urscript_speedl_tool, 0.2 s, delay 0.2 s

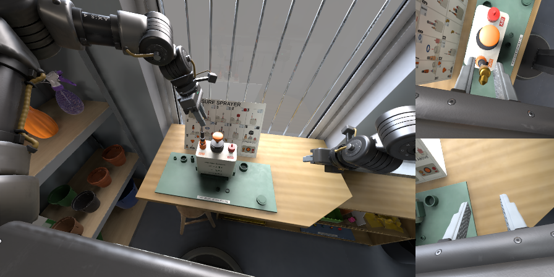R 397 453 312, 8 86 51, 99 0 -16, 48. L -17 351 426, 36 93 -3, -11 1 -99, 30. Base. Camera 686, 0 73 68, 100 0 0

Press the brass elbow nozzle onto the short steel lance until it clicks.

speedl(in_tool([0.000, 0.000, 0.000, 0.00, 0.00, 0.00]), a=5) # right
rq_move(144) # right
speedl(in_tool([-0.069, 0.005, -0.118, 0.21, 0.06, -0.48]), a=5) # left
rq_move(186) # left
set_base([0.000, 0.000, 0.00])
